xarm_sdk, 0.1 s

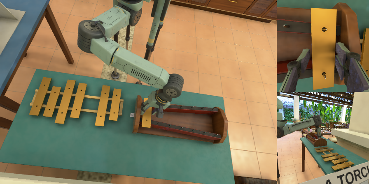R 646 312 862, 19 -14 -97, 30 -93 20, 49. Base. Camera 906 266 1592, -41 -5 -91, -39 91 13
arm.set_servo_cartesian([646.1, 312.2, 862.4, 168.6, -7.8, 19.1])
arm.set_gripper_position(347)
base.move(0.0, 0.0, 0.0)

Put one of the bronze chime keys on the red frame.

arm.set_servo_cartesian([645.3, 313.4, 869.4, 168.5, -7.9, 19.3])
arm.set_gripper_position(419)
